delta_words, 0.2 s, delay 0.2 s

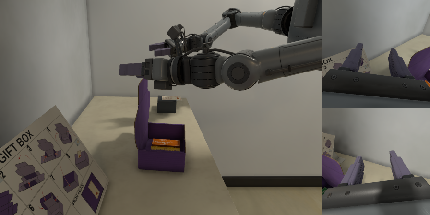R -28 126 1159, -92 13 -37, -39 -24 89, 58. L -72 127 653, -84 13 52, 54 24 81, 59. Base. Camera 510, 1 33 94, 100 -3 0

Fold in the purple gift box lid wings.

R down 23 L down 23 near 1 tipaway 0 B500500500
